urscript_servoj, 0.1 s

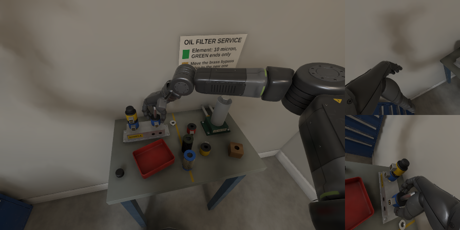R joints 106 34 -103 97 88 -46 15, 539 -45 895, -1 0 -100, 63 77 0, 45, tips 15 15 125, 24 76 125, 7 76 125, -10 43 57, -22 42 52. L joints 120 63 -64 94 85 -104 29, 468 369 1188, 0 0 -100, -100 0 0, 96, tips 15 12 123, 21 -106 124, 4 -106 125, -13 -107 122, -28 -104 102. Torso joints 217. Base. Head -12 38. Camera 136 -17 1306, 69 -17 -70, -21 -98 3
servoj([1.8459, 0.5930, -1.7893, 1.6905, 1.5300, -0.7992, 0.2656]) # right
rq_move(135) # right
set_thumb([0.015, 0.015, 0.125]) # right
set_index([0.024, 0.076, 0.125]) # right
set_middle([0.007, 0.076, 0.125]) # right
set_ring([-0.010, 0.043, 0.057]) # right
set_little([-0.022, 0.042, 0.052]) # right
servoj([2.0988, 1.0967, -1.1190, 1.6346, 1.4763, -1.8199, 0.5020]) # left
rq_move(0) # left
set_thumb([0.015, 0.012, 0.123]) # left
set_index([0.021, -0.106, 0.124]) # left
set_middle([0.004, -0.106, 0.125]) # left
set_ring([-0.013, -0.107, 0.122]) # left
set_little([-0.028, -0.104, 0.102]) # left
set_torso([0.217])
set_base([0.000, 0.000, 0.0000])
set_head([-0.2168, 0.6635])

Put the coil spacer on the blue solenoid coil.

rq_move(129) # right
set_index([0.024, 0.077, 0.125]) # right
set_middle([0.007, 0.077, 0.125]) # right
set_ring([-0.010, 0.040, 0.062]) # right
set_little([-0.021, 0.040, 0.058]) # right
